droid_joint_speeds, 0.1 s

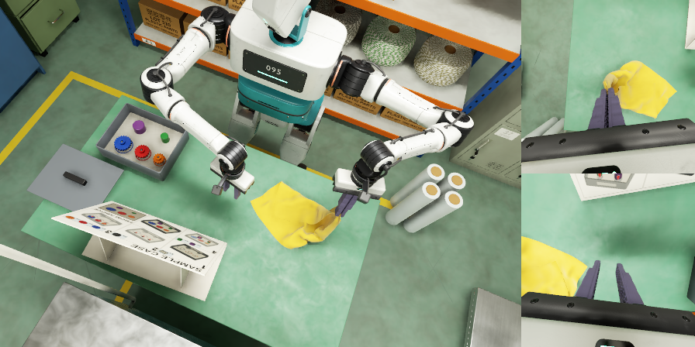R joints 95 9 -93 82 -85 89 -94, 465 10 88, -1 0 -100, -23 -97 0, 34. L joints 119 74 -100 118 95 -92 57, 427 346 189, 24 0 -97, 24 -97 6, 3. Torso joints 302. Base. Camera 858 182 1171, -41 -9 -91, -39 92 8

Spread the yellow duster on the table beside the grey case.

[-0.07, -0.45, -0.02, -0.56, -0.04, -0.01, -0.31, 0.74, -0.09, 0.07, -0.04, -0.04, -0.06, 0.05, -0.10, 1.00, 0.001, 0.000, 0.000, 0.00]
